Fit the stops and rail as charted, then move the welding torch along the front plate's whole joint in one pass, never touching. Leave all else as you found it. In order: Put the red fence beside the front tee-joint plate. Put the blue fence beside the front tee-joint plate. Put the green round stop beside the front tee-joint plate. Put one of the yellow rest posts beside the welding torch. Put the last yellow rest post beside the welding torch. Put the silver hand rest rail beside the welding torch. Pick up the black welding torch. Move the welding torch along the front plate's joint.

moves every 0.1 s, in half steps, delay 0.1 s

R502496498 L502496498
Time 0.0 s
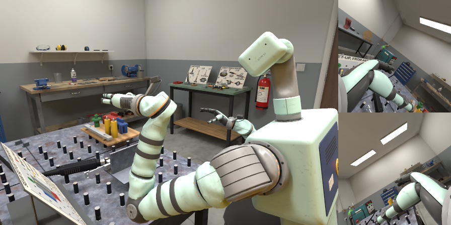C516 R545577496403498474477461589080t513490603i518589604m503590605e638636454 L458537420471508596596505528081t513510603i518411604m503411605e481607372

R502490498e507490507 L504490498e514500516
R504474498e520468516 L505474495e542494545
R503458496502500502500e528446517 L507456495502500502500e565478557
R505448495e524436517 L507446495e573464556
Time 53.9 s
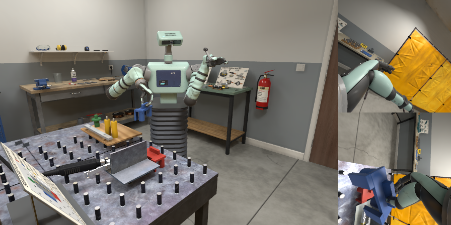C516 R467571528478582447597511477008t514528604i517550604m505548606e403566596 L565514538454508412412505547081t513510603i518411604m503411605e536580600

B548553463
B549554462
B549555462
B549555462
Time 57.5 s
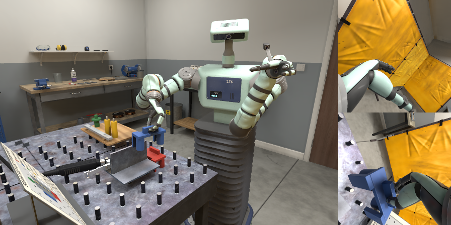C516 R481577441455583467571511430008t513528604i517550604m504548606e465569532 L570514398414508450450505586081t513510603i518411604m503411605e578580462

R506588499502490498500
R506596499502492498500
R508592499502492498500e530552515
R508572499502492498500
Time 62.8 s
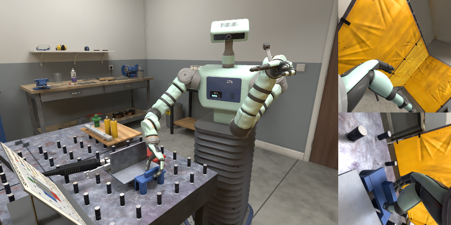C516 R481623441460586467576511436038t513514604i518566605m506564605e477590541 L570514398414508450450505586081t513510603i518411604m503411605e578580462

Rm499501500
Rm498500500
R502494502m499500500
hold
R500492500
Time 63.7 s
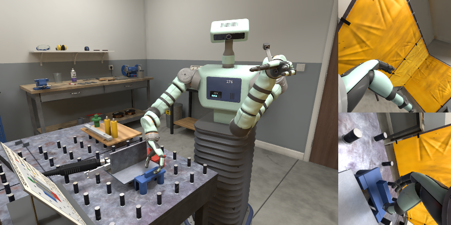C516 R481615442460586467576511436040t513513604i518566605m503566605e474587540 L570514398414508450450505586081t513510603i518411604m503411605e578580462

R474414537498508500500
R459430561498512500500
R449452577498514502500
R442470586498516502500e473488578
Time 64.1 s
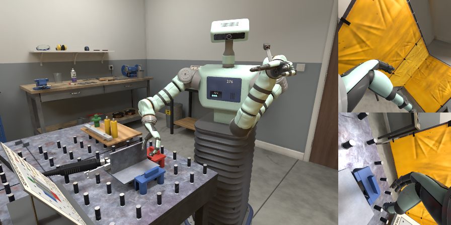C516 R474598451457585468571510431040t513513604i518566605m503566605e466580550 L570514397414508450450505586081t513510603i518411604m503411605e578580462

R440478588498516502500e482490585
R440480588500518502500e484484587
R442480588500518502500e488478588
R442480588498518500500e492476588
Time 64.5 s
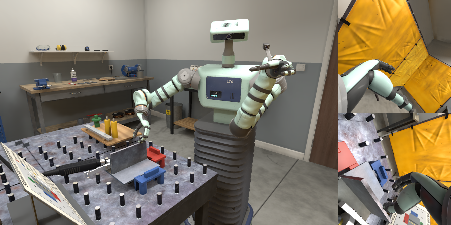C516 R461594470452584473562510422040t513513604i518566605m503566605e462577570 L570514398414508450450505586081t513510603i518411604m503411605e578580462

R440478588498518502500e498474587
R440480588500516502500e504472584
R440478588498516502500e512474581
R440478588498518502500e517478576
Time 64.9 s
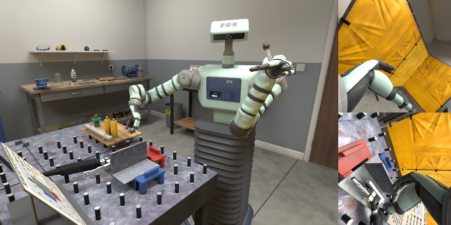C516 R449590487449583477553509416040t513513604i518566605m503566605e463573584 L570513398414508450450505586081t513510603i518411604m503411605e578580462

R442480588500518502500e521482570
R442480588500518502500e524486564
R440478588498518502500e527490557
R440478588498518504500e528492551
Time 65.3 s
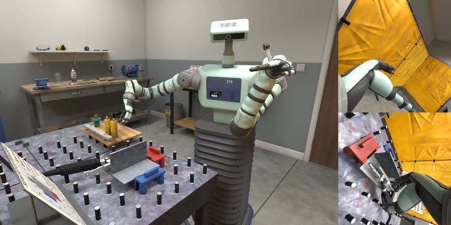C516 R434586509445582483541508409040t513513604i518566605m503566605e469569603 L570514398414508450450505586081t513510603i518411604m503411605e578580462

R440480588498518504500e527494543
R440480588498518502500e525496537
R440478590498518502500e524500531
R438478590500520502500e519498526
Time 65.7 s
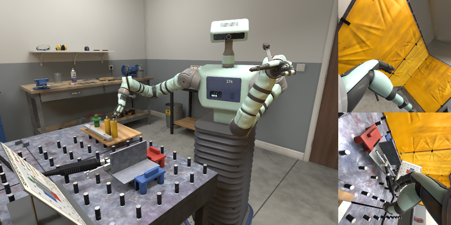C516 R422582525443581487530507405040t513513604i518566605m503566605e474568610 L570513398414508450450505586081t513510603i518411604m503411605e578580462

R438478588500520502500
R440478588498518502500
R440478590498518504500
R440480590498518504500
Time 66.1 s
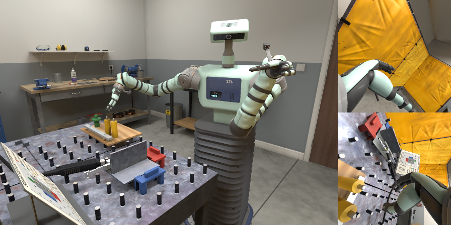C516 R407577547441580494516505401040t513513604i518566605m503566605e478567616 L570513398414508450450505586081t513510603i518411604m503411605e578580462

R440480590500518502500
R440478590500520502500
R440478590498520504500
R440480588498518504500
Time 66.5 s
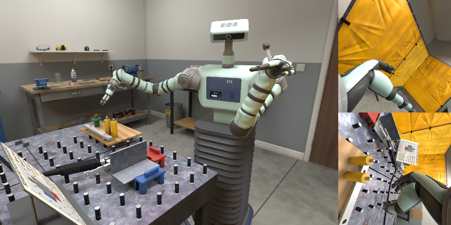C516 R395574564440580501505504400040t513513604i518566605m503566605e477564617 L570513398414508450450505586081t513510603i518411604m503411605e578580462

R440488588498520502500
R442502588498522502500
R447530581500522504500
R456556570500522504500
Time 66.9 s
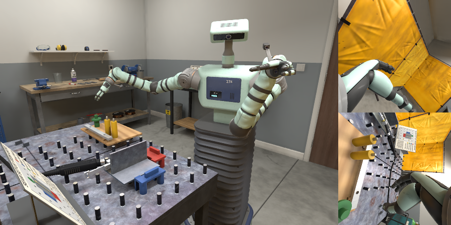C516 R382572583439579507491502400040t513513604i518566605m503566605e474561615 L570514398414508450450505586081t513510603i518411604m503411605e578580462

R470578548498520504500
R483588528498518504500
R496576515500512502500
R503554506500508502500
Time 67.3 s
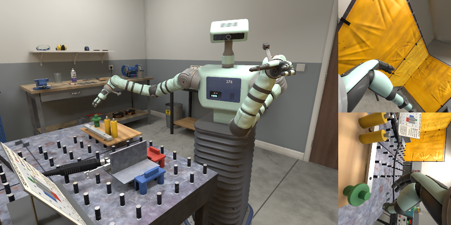C516 R374591594439578515476500403040t513513604i518566605m503566605e475570611 L570514398414508450450505586081t513510603i518411604m503411605e578580462

R504528502
hold
R502498502
hold
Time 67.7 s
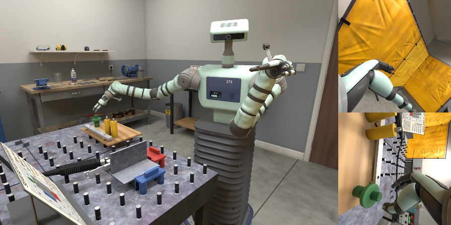C516 R374596594439578516474500403040t513513604i518566605m503566605e476572610 L570513398414508450450505586081t513510603i518411604m503411605e578580462

R502498502
R496510502
R493522505
R491532505
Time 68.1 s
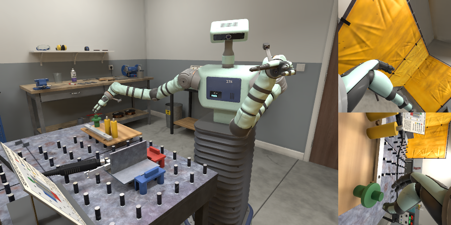C516 R373599595439578516474500403040t513513604i518566605m503566605e475572609 L570514398414508450450505586081t513510603i518411604m503411605e578580462

R492538503
R496532502
R502522502
R504510502
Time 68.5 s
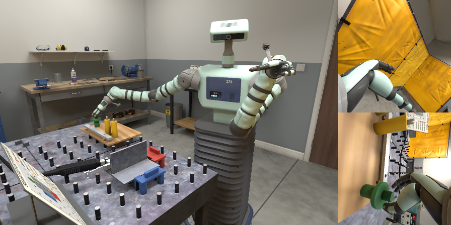C516 R371607595439578516474500403040t513513604i518566605m503566605e474574606 L570514398414508450450505586081t513510603i518411604m503411605e578580462

R504500500500502500500
hold
hold
R502496502t500503500i500498500m500497500
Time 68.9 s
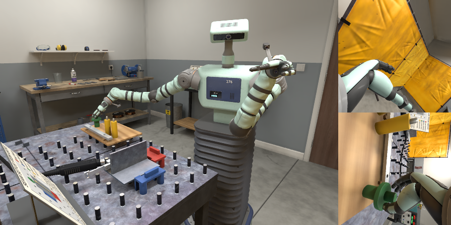C516 R371608595439578517473500404040t513513604i518566605m503566605e474575606 L570514398414508450450505586081t513510603i518411604m503411605e578580462

Rt500505500i500495500m500495500
Rm500495500
Rt500504500i500496500m500495500
Rt500503500i500496500m500495500
Ri500496500m500495500
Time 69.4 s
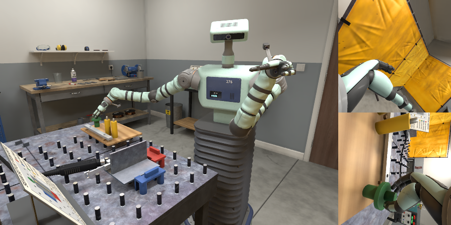C516 R371608595439578517473500404031t513518604i518562605m503560605e474575606 L570514398414508450450505586081t513510603i518411604m503411605e578580462

Rt500503500i500496500m500495500
Rt500503500i500496500m500495500
Rm500495500
Rt500503501i500496501m500501500
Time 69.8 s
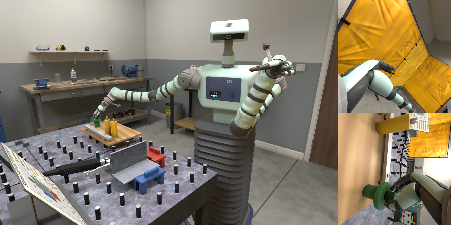C516 R371608595439578517473500404022t513521604i518556605m503554606e474575606 L570514398414508450450505586081t513510603i518411604m503411605e578580462

Rt500499500i500496500
Ri500495500m500501499
Rt500502499i500498499m500498499
Rt500507499i499496499m500497499
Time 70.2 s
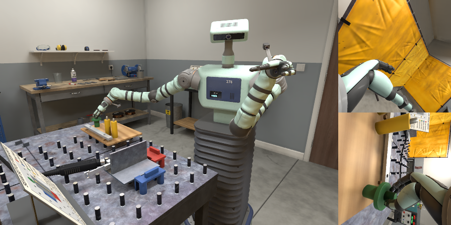C516 R371608595439578517473500404021t513520604i518553606m503556605e474575606 L570514398414508450450505586081t513510603i518411604m503411605e578580462

R502492500
R502472500t500507499m500497500
R504448498i500495498m500497499
R508428481t500506499m500496499e495482511
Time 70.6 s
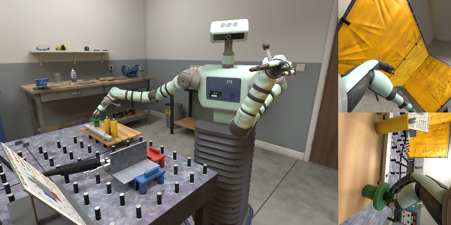C516 R371604595439578517473500404014t513525604i517550605m503553605e474573607 L570514398414508450450505586081t513510603i518411604m503411605e578580462

R509422459t500506499i500497499e495484507
R512442432t501506499i500498500m500498500e496492498
R515464410t500497501i500504502m500500501e495502491
R516476399t500499502i500500502m500497501
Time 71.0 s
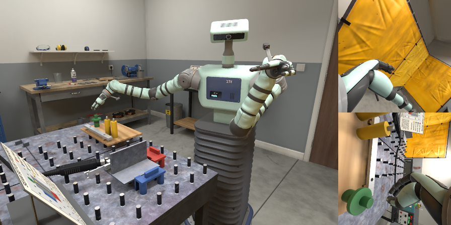C516 R373591583439578517473500404004t513532603i517547604m503550604e473571607 L570513398414508450450505586081t513510603i518411604m503411605e578580462

R518482397t499500502m500496501
R515484422i500496500m500495500
R508490467t500505500i500494500m500495500
Rt500506500i500494500m500494500
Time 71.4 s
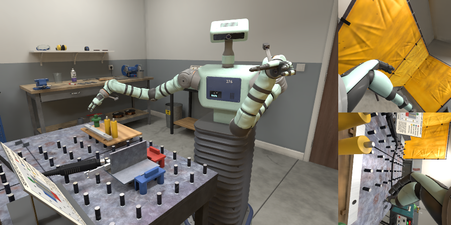C516 R375588566439578518473501404004t513530605i517547606m503547606e472572605 L570514397414508450450505586081t513510603i518411604m503411605e578580462

Rt500504499i500498499m500499500
R502492504500504500500i500500499
R501478512500512500500t500494500i500507500m500509500
R499466524500520500500t500484500i500517501m500513500
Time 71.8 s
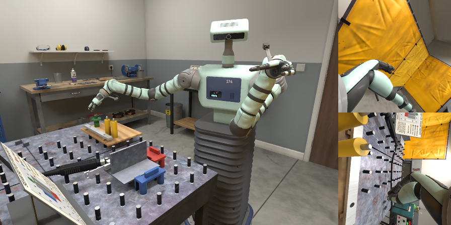C516 R375587566440578519471500404000t512534605i517543606m503544605e472571605 L570513398414508450450505586081t513510603i518411604m503411605e578580462

R496456535500528500500t500480500i500517500m500515500
R497448541500534502500i500517499m500514500
R497450545500536502500m500511500
R495456545500536500500
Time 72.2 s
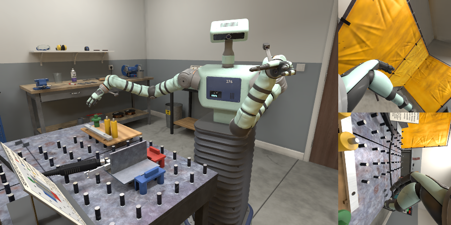C516 R374579572444578529453500411030t512517605i517560606m503559605e471567608 L570514398414508450450505586081t513510603i518411604m503411605e578580462

R495464543500536500500
R495474541500538500500
R495488541500538500500
R495508541502536502500
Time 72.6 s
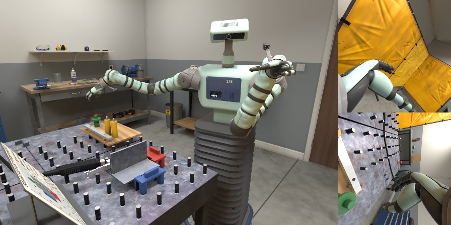C516 R373572584456578545428500430040t512513605i517565605m503566605e470562608 L570514398414508450450505586081t513510603i518411604m503411605e578580462

R495538539502536500500
R496564533500532500500
R498584520500522502500
R501586510500514502500
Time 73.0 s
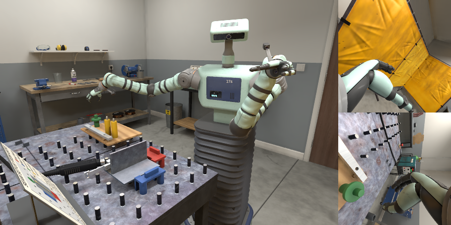C516 R372581591468578554414500448040t512513605i517565605m503566605e470565607 L570514398414508450450505586081t513510603i518411604m503411605e578580462

R502568504500508500500
R504544500
R504518500
hold
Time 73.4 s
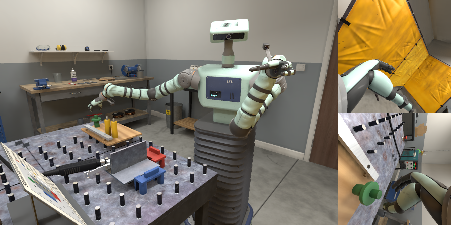C516 R371596592472578556411500455040t512513605i517565605m503566605e472571605 L570514398414508450450505586081t513510603i518411604m503411605e578580462

hold
R500508504
R497522508
R497532510
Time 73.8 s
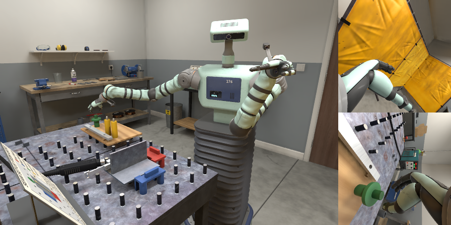C516 R371599593471578556411500454040t512513605i517565605m503566605e472572605 L570514398414508450450505586081t513510603i518411604m503411605e578580462

R499534508
R500530504
R502522502
R504510500
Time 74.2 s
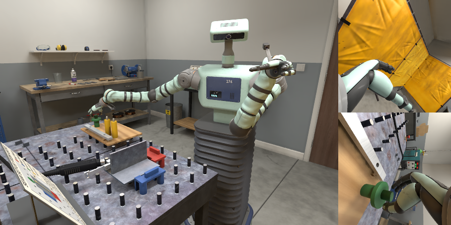C516 R370607594471578556411500454040t512513605i517565605m503566605e473575603 L570514398414508450450505586081t513510603i518411604m503411605e578580462

R504500500
hold
hold
Rt500506500i500495500m500495500
R502496502502502500500
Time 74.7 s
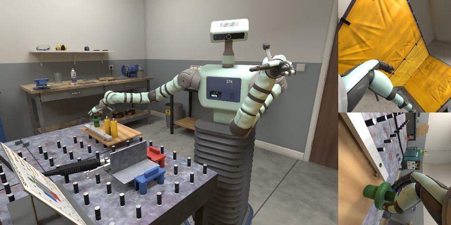C516 R370608594471578556411500454040t512513605i517565605m503566605e473575603 L570514398414508450450505586081t513510603i518411604m503411605e578580462

Ri500495500m500495500
Rt500505500i500495500m500495500
Rt500504500i500495500m500495500
Rt500504500i500495500m500495500
